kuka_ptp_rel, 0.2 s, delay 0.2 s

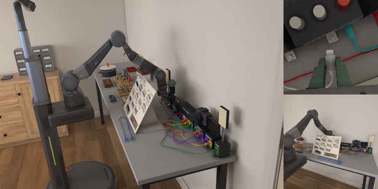R joints 14 61 67 -2 42 10, 672 -230 872, 17 -7 -98, -39 -92 0, 16. Torso joints 513. Base. Camera -18 -1761 1619, 29 88 -37, 94 -34 -7

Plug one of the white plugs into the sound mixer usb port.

PTP_REL {A1 0.39, A2 1.56, A3 -1.42, A4 0.60, A5 0.23, A6 -4.65}
GRIP(0.0)
